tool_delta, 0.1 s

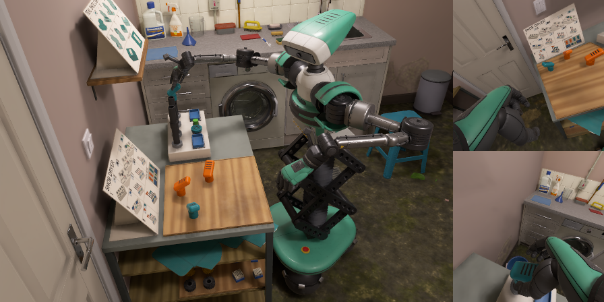R -336 857 1818, -41 91 -7, -15 0 99, 60, tips 15 10 124, 21 84 126, 4 85 125, -13 83 122, -28 85 110. L 169 887 1006, -6 98 20, 96 0 29, 29, tips 15 -16 125, 15 -77 126, 7 -44 74, -10 -41 66, -21 -39 59. Base. Camera 1118, -3 58 81, 100 6 0

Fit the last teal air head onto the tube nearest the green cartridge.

R486498461505493489499t500500500i500499500m500499500r500502500l500501500 L500500500500500500501t500500500m500500500r500500500l500500499 B500500500
